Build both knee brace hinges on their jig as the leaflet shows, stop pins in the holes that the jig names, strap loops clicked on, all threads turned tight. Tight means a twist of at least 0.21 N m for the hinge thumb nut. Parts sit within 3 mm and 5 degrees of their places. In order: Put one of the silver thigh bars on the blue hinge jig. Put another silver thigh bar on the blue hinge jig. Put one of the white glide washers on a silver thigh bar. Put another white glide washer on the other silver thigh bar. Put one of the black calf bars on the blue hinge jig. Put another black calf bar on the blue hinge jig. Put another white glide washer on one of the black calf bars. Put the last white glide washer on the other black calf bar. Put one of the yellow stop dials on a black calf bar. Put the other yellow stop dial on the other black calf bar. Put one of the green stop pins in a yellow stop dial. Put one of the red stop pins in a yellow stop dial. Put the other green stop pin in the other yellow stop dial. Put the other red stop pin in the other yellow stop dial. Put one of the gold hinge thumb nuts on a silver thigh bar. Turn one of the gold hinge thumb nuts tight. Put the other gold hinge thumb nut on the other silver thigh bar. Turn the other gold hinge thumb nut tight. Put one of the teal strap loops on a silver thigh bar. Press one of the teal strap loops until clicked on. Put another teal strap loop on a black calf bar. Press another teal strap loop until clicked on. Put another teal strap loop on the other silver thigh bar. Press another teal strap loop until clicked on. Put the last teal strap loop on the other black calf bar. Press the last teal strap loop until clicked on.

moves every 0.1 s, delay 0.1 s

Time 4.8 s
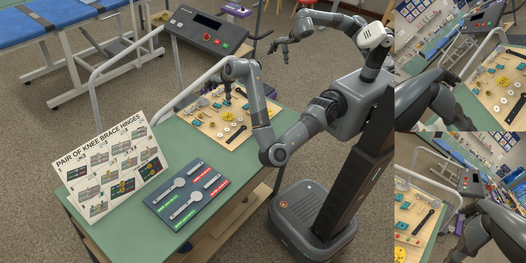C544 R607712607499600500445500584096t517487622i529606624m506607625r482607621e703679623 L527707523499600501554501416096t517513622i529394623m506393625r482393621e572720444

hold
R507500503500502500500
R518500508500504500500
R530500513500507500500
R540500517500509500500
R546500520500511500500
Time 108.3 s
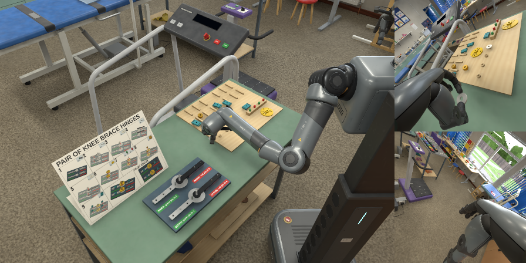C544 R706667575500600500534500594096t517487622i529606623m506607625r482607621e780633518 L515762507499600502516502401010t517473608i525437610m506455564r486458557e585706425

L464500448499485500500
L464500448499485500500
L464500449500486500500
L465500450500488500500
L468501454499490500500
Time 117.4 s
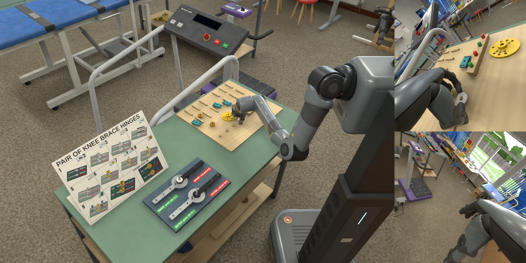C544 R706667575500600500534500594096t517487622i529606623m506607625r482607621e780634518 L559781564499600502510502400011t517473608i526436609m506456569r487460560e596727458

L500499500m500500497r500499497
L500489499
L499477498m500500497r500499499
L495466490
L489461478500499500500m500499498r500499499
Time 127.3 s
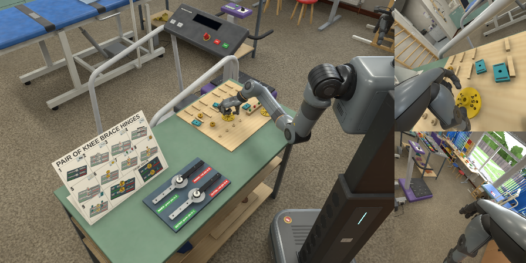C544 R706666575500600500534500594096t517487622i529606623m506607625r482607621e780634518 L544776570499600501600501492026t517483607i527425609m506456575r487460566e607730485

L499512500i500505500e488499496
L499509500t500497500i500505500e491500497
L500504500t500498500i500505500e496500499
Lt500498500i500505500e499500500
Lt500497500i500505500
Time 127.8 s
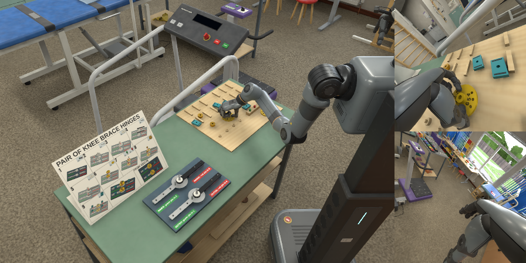C544 R706667575500600500534500594096t517487622i529606623m506607625r482607621e780634518 L544781570499600501600501492017t517477608i526432609m506456575r487460566e602729483

Lt500497500i500505500
Lt500496500i500505500
Lt500496500i500505500
Lt500496500i500505500
Lt500499499i500502499
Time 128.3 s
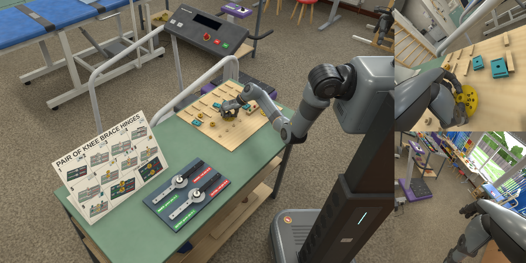C544 R706667575500600500534500594096t517487622i529606623m506607625r482607621e780634518 L544781570499600501600501492009t517473608i525440609m506456575r487460566e602729483

Lt501496498i500504497m500501497r500500498
Lt501493497i500506496r500500497
Lt501494497m500500497
Lt501493497i499508496m500500497r500500497
Lm500500497r500500497
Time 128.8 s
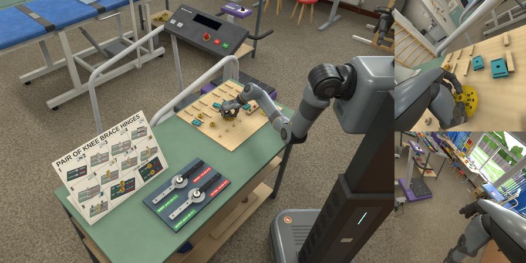C544 R706667575500600500534500594096t517487622i529606623m506607625r482607621e780634518 L544781570499600501600501492007t517471607i525440609m506456572r487460564e602729483

Lm500500497
L500499500m500500497r500500497
L500492500e493499497
L500483500m500500497r500499497e486498494
L499473499500499500500e481497493
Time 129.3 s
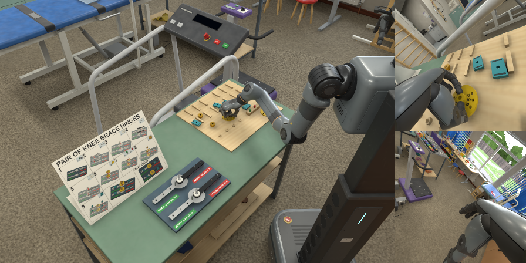C544 R706667575500600500534500594096t517487622i529606623m506607625r482607621e780634518 L544780571499600501600501492007t517471607i525440609m506456567r487460559e601729482

L500467499e484497496
L500464500m500499498r500499499e491498500
L500466501
L500472501
L500480500
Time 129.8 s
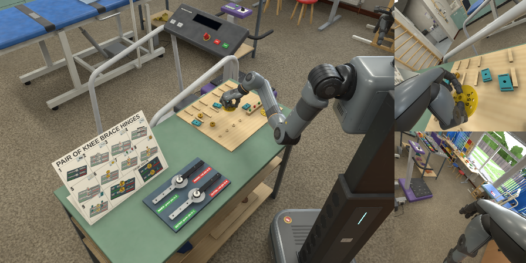C544 R706667575500600500534500594096t517487622i529606623m506607625r482607621e780634518 L544763570499600501600501492007t517471607i525440609m506455564r487458557e595728481

L500490500
hold
hold
hold
L500499500
R500503500e500503500 Le498503500
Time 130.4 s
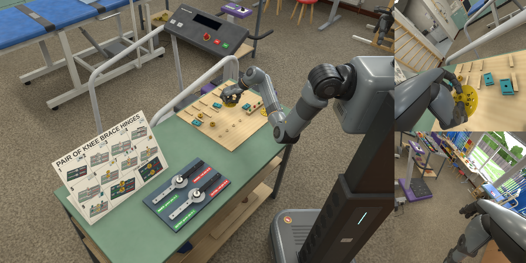C544 R706667575500600500534500594096t517487622i529606623m506607625r482607621e780634518 L544757570499600501600501492007t517471607i525440609m506455563r487458557e594728482

R500508500e500508500 Le498507501
R500512500e500512500 Le499511502
R500513500e500514500 Le498513503
R500513500e500514500 Le498513503
R500509500e500510500 L499500500e499510503
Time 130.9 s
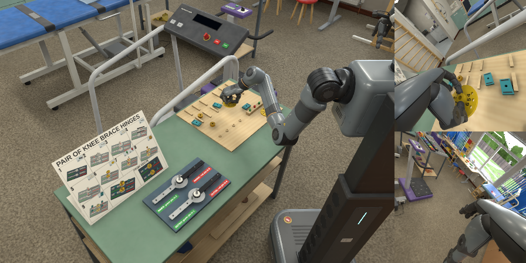C544 R706671575500600500534500594096t517487622i529606623m506607625r482607621e780638518 L544757570499600501600501492007t517471607i525440609m506455563r487458557e594732483

R500504499e500505500 Le499505502
R500501499
hold
hold
L500489499
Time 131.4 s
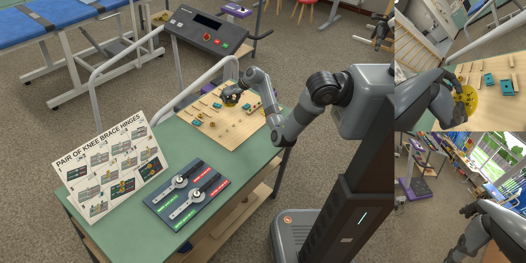C544 R706674575500600500534500594096t517487622i529606623m506607625r482607621e780641519 L544757570499600501600501492007t517471607i525440609m506455563r487458557e593735484

L498479495500502500500
L489481480500506500500
L478490462500511500500
L471497449500516500500
L469502444500520500500
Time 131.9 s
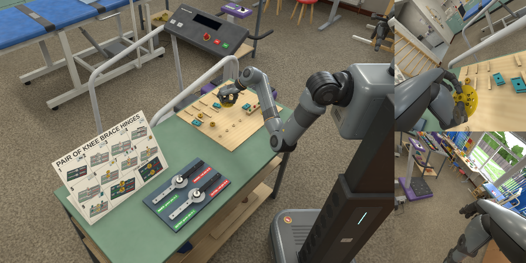C544 R706674575500600500534500594096t517487622i529606623m506607625r482607621e780641518 L537750559499600501598501480007t517471607i525440609m506455563r487458557e591735476

L468504443500523499500e494486434
L469505444500524500500e495479435
L469506444500525500500
L469506443500526500500
L469505443500527500500
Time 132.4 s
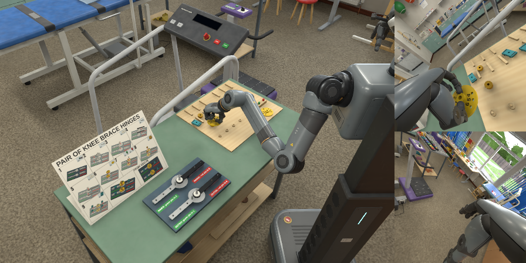C544 R706674575500600500534500594096t517487622i529606623m506607625r482607621e780641519 L519753528499600501579501439007t517471607i525440609m506455563r487458557e588726441

L468506443500528500500
R500500500 L468506443500528500500
L469506444500527499500e483464477
L469506444500527499500e482474490
L469506445500526500500
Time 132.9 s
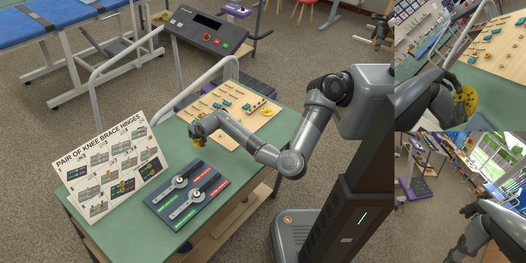C544 R706674575500600500534500594096t517487622i529606623m506607625r482607621e780641518 L501756497499600501538501407007t517471607i525440609m506455563r487458557e580705420

L469505445500524500500
L470505446500523500500
L472506450500520500500
L476507456500515500500
L482508467499510500500t501494498i499509495r500499500
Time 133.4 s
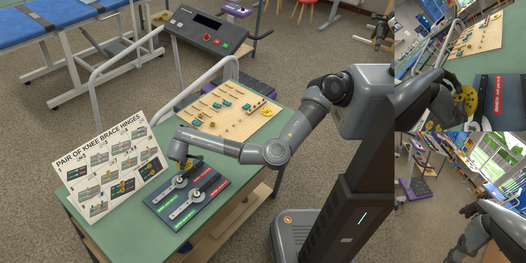C544 R706674575500600500534500594096t517487622i529606623m506607625r482607621e780641518 L484760468499600502496502400007t517471607i525440609m506455563r487458557e567697425

L489508479499506500500
L495506489
L499502496
hold
hold
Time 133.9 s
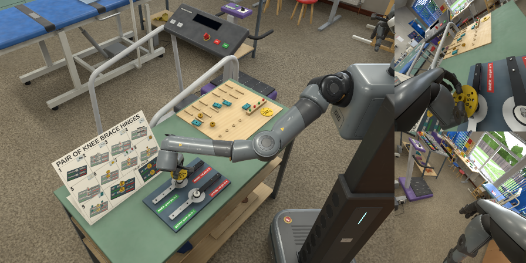C544 R706674575500600500534500594096t517487622i529606623m506607625r482607621e780641518 L480762460500600502489502401007t517471607i525440609m506455563r486457557e559695432

hold
L500502499
L501503499501501500500
L501504499
L500505500
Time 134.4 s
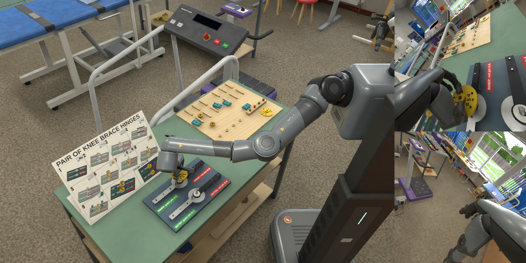C544 R706674575500600500534500594096t517487622i529606623m506607625r482607621e780641518 L480763460499600502488502401007t517471607i525440609m506455563r486457557e559695432

L500505500
L500505500
L500505500
L500506500
L501506500
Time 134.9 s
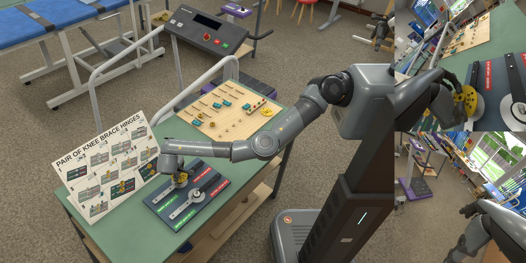C544 R706674575500600500534500594096t517487622i529606623m506607625r482607621e780641518 L480766460499600502488502401007t517471607i525440609m506455563r486457557e559696434

L501505500
L500505500
L500505500
L500505500
L500505500
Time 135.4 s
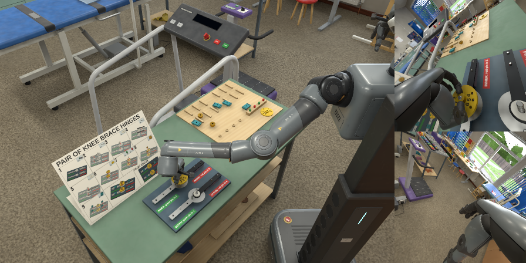C544 R706674575500600500534500594096t517487622i529606623m506607625r482607621e780641518 L480770460500600502488502401007t517471607i525440609m506455563r486457557e558697436

L500505500
L500505500
L500503500
hold
hold
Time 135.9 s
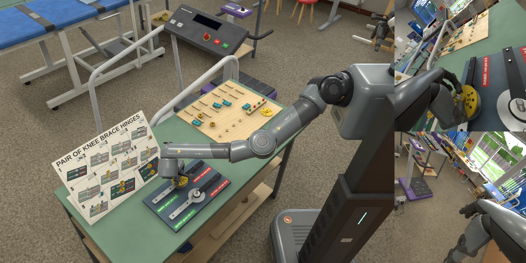C544 R706674575500600500534500594096t517487622i529606623m506607625r482607621e780641518 L480772460499600502488502401007t517471607i525440609m506455563r486457557e557698438

Lt501495499i500508496
L500499499t500498500i500503499
Lt500501500i500499500
L500498500
Lt500502500i500498500
L500496500t500503500i500498500
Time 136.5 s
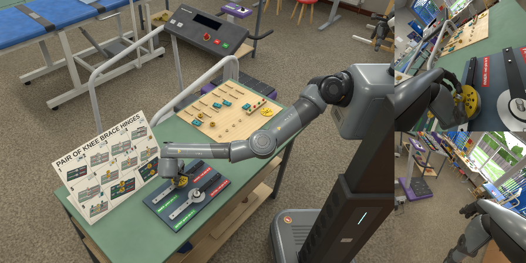C544 R706674575500600500534500594096t517487622i529606623m506607625r482607621e780641518 L480771460499600502488502401009t517473608i525438609m506455563r486457557e557698437

L500487500t500505500i500494500m500500501r500500501
L502479503t500509500i501488500m500501505r500501505
L514479515500499499500t500508500i501489500m500500506
L528484528t501504500m500500506r500501505
L538492539500499500500t500501500m500500506r500501505e531507472
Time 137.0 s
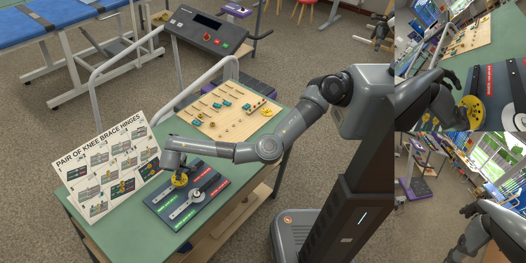C544 R706674575500600500534500594096t517487622i529606623m506607625r482607621e780641519 L484763464500600502489502401025t517482608i526426610m506456569r487458561e562697431

L543500545501498500500m500501505r500501504e531508477
L545504548501498500500r500501503
L544505548501498500500
L544505548501498500500
L545505547500498500500
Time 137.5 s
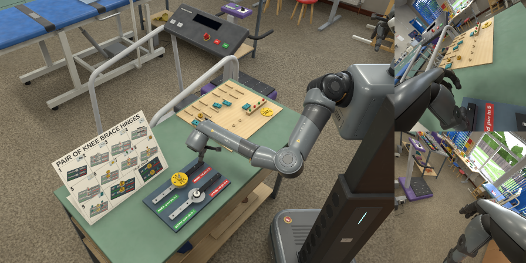C544 R706674575500600500534500594096t517487622i529606623m506607625r482607621e780641519 L508764489499600502493502400025t517483608i527425610m506457574r487460566e577701419

L545505547500498500500
L544505548501497500500
L544506547501497499500
L545506547500498499500
L544505547500498500500
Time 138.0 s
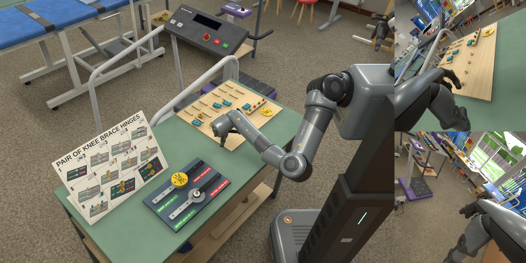C544 R706674575500600500534500594096t517487622i529606623m506607625r482607621e780641519 L533767514500600501498501400025t517483608i527425610m506457574r487460566e584707419

L544505547500497500500
L544505547500497500500
L545505547500498500500e513528527
L545505546500498500500e516529531
L544505546500497501500
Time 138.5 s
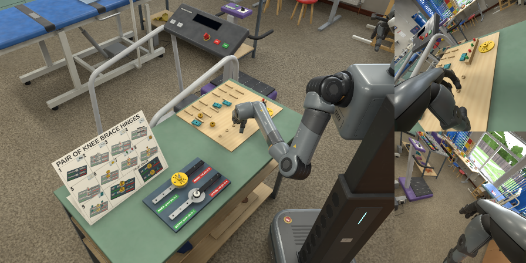C544 R706674575500600500534500594096t517487622i529606623m506607625r482607621e780641519 L558770540500600501502501400025t517483608i527425610m506457574r487460566e589720431

L543505547500497501500
L544505547
L544505547501498500500e506516537
L543505545e503512537
L540505541500499500500e505510536
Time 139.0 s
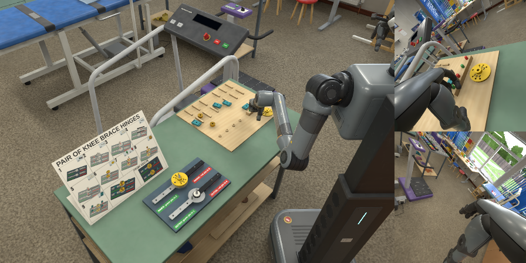C544 R706674575500600500534500594096t517487622i529606623m506607625r482607621e780641519 L583772566500600501507501400025t517483608i527425610m506457574r487460566e596733451

L535506536500499500500e499506533
L526508526e497503524
L516508517501499500500e502503515
L507505508
hold
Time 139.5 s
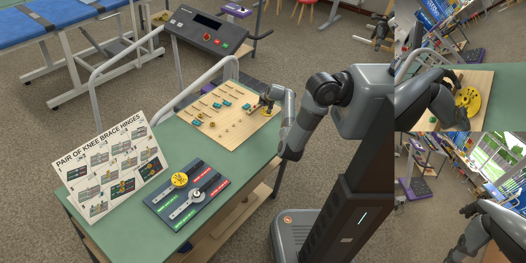C544 R706674575500600500534500594096t517487622i529606623m506607625r482607621e780641518 L598776581499600501509501400025t517483608i527425610m506457574r487460566e597736466

L500500499
hold
L500501500t500497500i499503500
L500507500t500495500i499506500
L500513499
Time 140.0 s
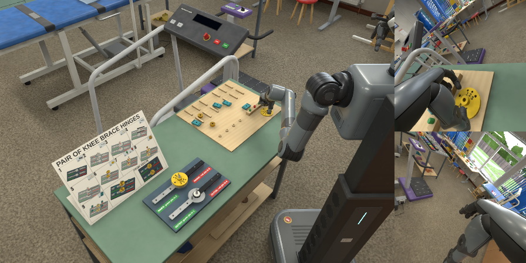C544 R706674575500600500534500594096t517487622i529606623m506607625r482607621e780641519 L598777581500600501509501400023t517481608i526427610m506457574r487460566e597736467

L500512499t500497500i499506500
L500508500t500498500i499506500
L500503500t500498500i499506500
Lt500497499i499506499
Lt500497499i499506499
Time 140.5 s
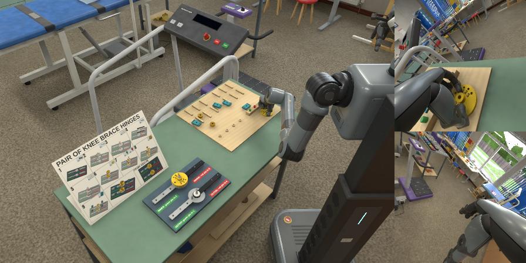C544 R706674575500600500534500594096t517487622i529606623m506607625r482607621e780641519 L598781581500600501509501400013t517476608i525436610m506457574r487460566e598736466

Lt500496500i499506500
Lt500499500i500501500
Lt501498499i500502498
Lt501495498i500505496m500500497r500500497
Lt501493498i500507496
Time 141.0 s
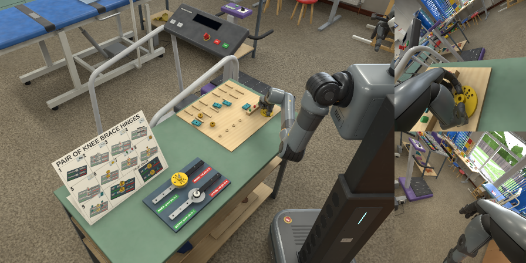C544 R706674575500600500534500594096t517487622i529606623m506607625r482607621e780641519 L598781581500600501509501400008t517473607i525440609m506457574r487460566e598736466

Lm500500497r500500497
L500500500t501493498i499508497m500500497r500500497
Lm500500497r500500497
Lm500500497r500500497
Lt502495498m500500497r500500497
